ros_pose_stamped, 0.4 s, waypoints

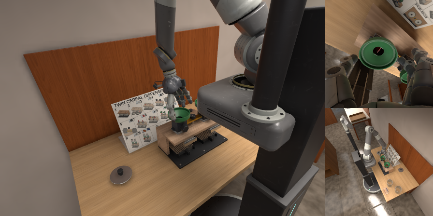R 358 88 264, -17 -10 -98, 53 -85 0, 116, tips 0 -72 176, 30 96 175, 0 67 178, -30 99 175. Base. Camera -226 524 678, 76 -44 -48, -54 -84 -8
pose: {position: {x: 0.3583, y: 0.0875, z: 0.2641}, orientation: {x: 0.957, y: 0.272, z: -0.097, w: 0.027}}
gripper: {position: 0.1158}
thumb: {thumb_x: 0.0000, thumb_y: -0.0724, thumb_z: 0.1763}
index: {index_x: 0.0303, index_y: 0.0959, index_z: 0.1754}
middle: {middle_x: 0.0000, middle_y: 0.0667, middle_z: 0.1784}
ring: {ring_x: -0.0303, ring_y: 0.0994, ring_z: 0.1745}
base: {forward: 0.0000, left: 0.0000, turn_left: 0.000}

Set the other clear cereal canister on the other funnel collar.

pose: {position: {x: 0.3567, y: 0.0252, z: 0.3245}, orientation: {x: 0.943, y: 0.317, z: -0.094, w: 0.031}}
gripper: {position: 0.1225}
thumb: {thumb_x: 0.0000, thumb_y: -0.0733, thumb_z: 0.1763}
index: {index_x: 0.0303, index_y: 0.1217, index_z: 0.1595}
middle: {middle_x: 0.0000, middle_y: 0.0724, middle_z: 0.1784}
ring: {ring_x: -0.0303, ring_y: 0.1226, ring_z: 0.1589}
base: {forward: 0.0001, left: 0.0000, turn_left: 0.000}
